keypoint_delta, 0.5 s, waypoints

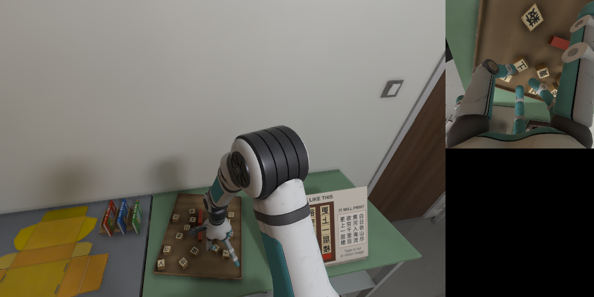R -20 799 466, 0 100 0, 56 0 83, 35, tips 0 -25 147, 111 -36 131, 15 20 146, -15 21 147, -113 -37 129. Base. Camera 876, 0 58 81, 100 0 0

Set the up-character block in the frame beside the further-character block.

R495516495500500506498500497t500500500i503499497m500500500r500499500l501500501 B500500500
